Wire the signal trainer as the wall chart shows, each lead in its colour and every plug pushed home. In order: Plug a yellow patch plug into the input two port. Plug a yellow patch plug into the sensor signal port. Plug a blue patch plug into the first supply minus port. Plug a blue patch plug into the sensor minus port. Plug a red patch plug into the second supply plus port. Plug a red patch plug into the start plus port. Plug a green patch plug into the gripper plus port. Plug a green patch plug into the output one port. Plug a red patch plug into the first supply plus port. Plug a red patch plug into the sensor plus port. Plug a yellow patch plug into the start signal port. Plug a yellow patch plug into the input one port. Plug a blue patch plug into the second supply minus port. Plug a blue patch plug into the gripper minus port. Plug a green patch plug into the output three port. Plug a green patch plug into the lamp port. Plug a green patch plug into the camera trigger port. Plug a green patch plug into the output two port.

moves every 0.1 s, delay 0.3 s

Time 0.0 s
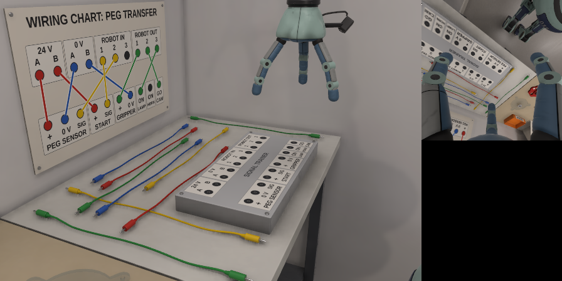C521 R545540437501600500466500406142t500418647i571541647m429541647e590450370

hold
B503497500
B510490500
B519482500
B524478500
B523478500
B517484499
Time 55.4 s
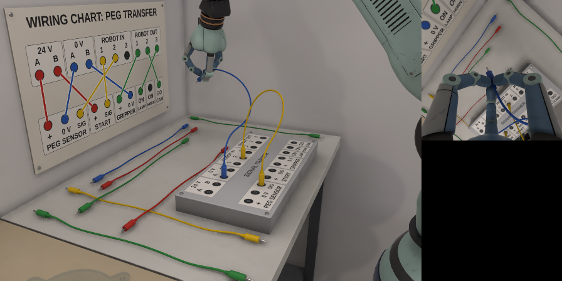C521 R496549509485594532596521481007t500490631i511505632m489505632e556469422

R514501437499479482500t500500499
R514501437499480481500i492500496
R515501437499480481500
R515502436499479482500
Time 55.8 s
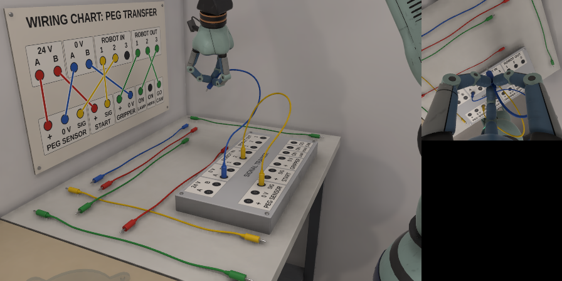C521 R505548479503595531598492516007t500490631i511505632m489505632e563458402

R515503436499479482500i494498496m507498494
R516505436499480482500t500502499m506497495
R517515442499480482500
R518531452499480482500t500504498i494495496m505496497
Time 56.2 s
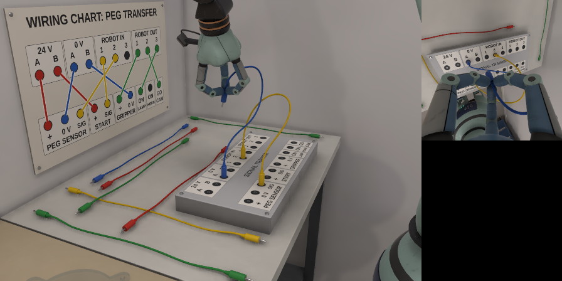C521 R512548452518592535583466545007t500488631i510507632m491506631e570453391

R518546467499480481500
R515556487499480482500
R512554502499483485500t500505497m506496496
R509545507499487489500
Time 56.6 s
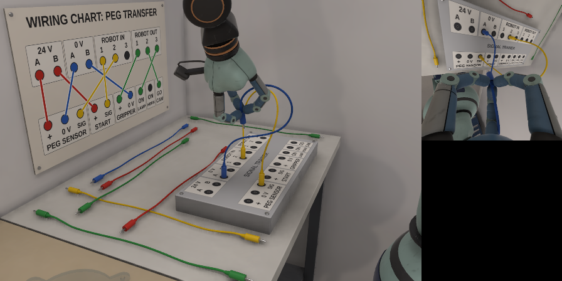C521 R519555432528586543558449564007t500487631i509507631m491506631e571453388

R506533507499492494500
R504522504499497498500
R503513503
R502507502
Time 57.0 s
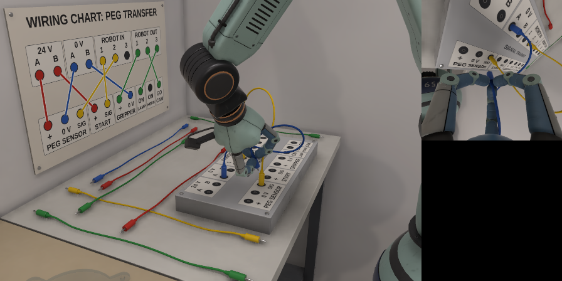C521 R525579431536578551525439575007t500487632i509506632m491505631e552460391

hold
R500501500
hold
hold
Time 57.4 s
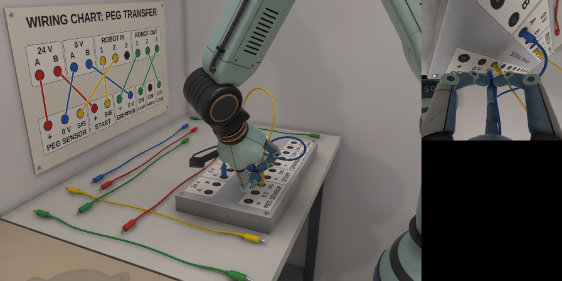C521 R526584432536578551523439576007t500487632i509506632m491505631e550462392

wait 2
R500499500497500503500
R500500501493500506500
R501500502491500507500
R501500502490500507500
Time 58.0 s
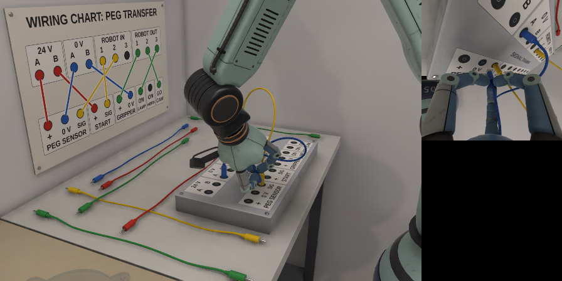C521 R526584432535579551524440576007t500487632i509506632m491505631e549462392

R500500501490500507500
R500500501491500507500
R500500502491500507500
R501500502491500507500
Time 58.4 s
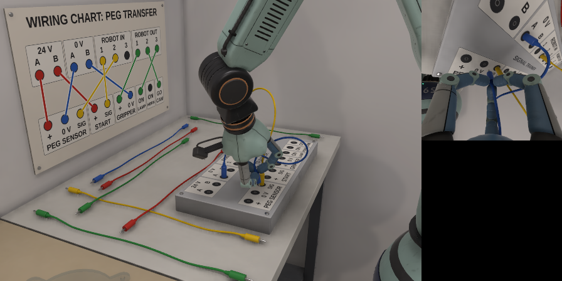C521 R526584432527588539529454584007t500487632i509506632m491505631e556459393

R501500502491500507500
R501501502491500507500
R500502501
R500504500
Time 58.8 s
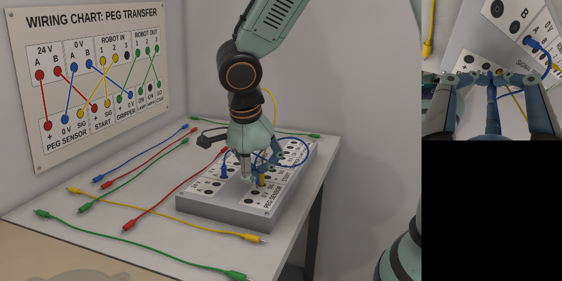C521 R526585432516596525534471590007t500487632i509506632m491505631e563456394

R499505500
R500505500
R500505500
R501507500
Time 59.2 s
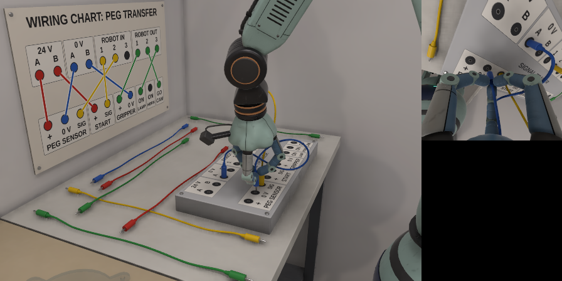C521 R526586432513597520535476591007t500487632i509506632m491505631e564456395

R501507500499500500500
hold
R501506501500500500500
hold
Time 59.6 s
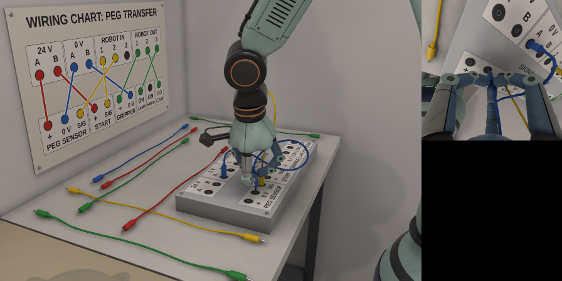C521 R526587432512597520535477591007t500488631i510507631m491506630e563456395

hold
R501499501
R501493501
R501494500498500503500
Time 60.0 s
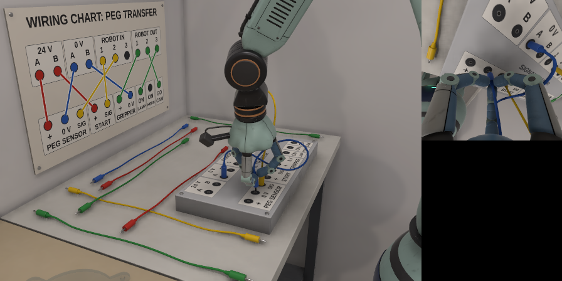C521 R526587432512597520535477591007t500488631i510507631m491506630e563456395

R501498499495500506500
R501501500494500507500
R501501501495500507500
R500501500497500505500
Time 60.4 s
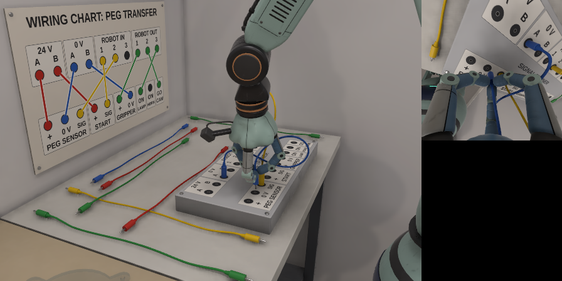C521 R526585432508598516536482592007t500488631i510506632m491505631e566455394

R500500500
hold
hold
hold
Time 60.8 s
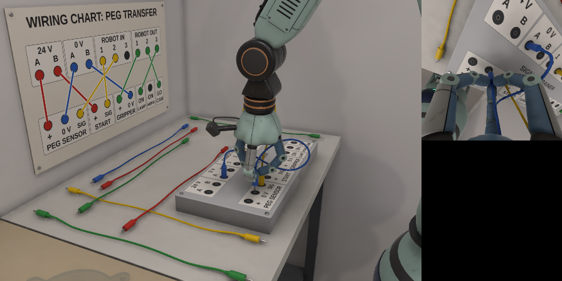C521 R526586432501599511537489592007t500488632i510506632m491505631e568454394

R501500500498500500500
R501500501496500499500
R500500501496500499500
R499501500
R500503500
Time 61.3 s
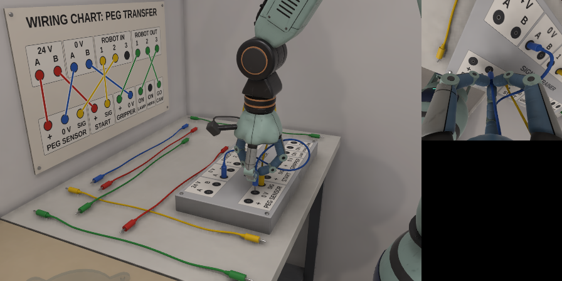C521 R526585432501600509537491593007t500488632i510506632m491505631e568454395

R501504500
hold
R500501500
hold
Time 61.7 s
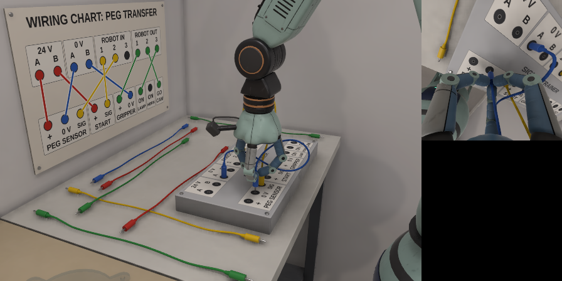C521 R526587432502600507537493593007t500488631i510506632m491505631e567455396

hold
R500501500
R499502500
R499504500
R500505500
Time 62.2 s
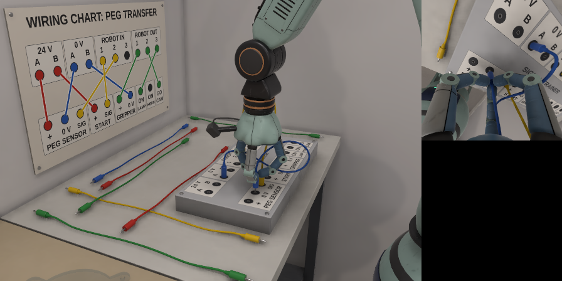C521 R526587432502600507537493593007t500488631i510506632m491505632e566455396

hold
hold
hold
R500503500504500498500t500505498m505497496
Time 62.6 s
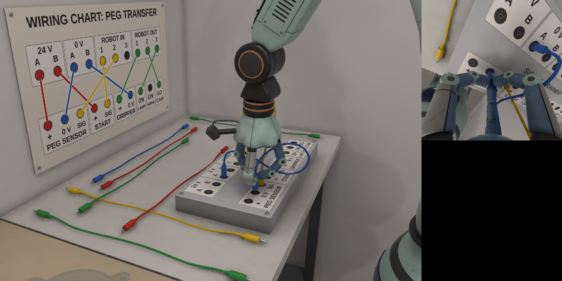C521 R526588432502600507537493593007t500488631i510506632m491505631e565456397

R500504500508500496500t500502500i498498498m502499499
R499505499510500496500t500498501i502501500m497501501
R499506499509500496500t500497501i504502501m496502501
R500505500505500497500t500497501m495502502
Rt500498501i504502502
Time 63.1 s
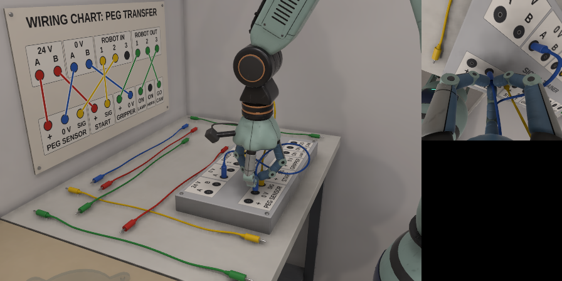C521 R526588432504599513536487592007t500488632i510506632m491506631e565456396

Ri502500501
R500500500t500505500i496497500m504498500
Rt500505497i494497496m506497496
Rt500501500i496498500m504498500
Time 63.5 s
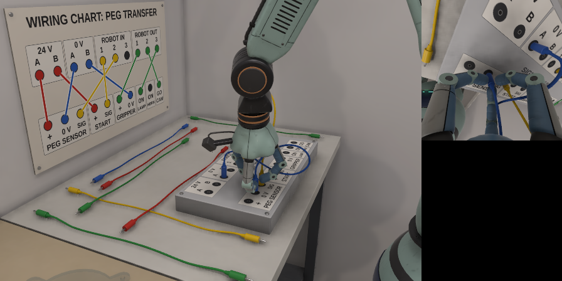C521 R526590432508597521535478591015t500485633i513508633m487508633e562457396

Rt500506496i493496495m506496495
Rt500511494i487493491m512493491
Rt500515490i482490485m517490485
Ri484491486m516491486
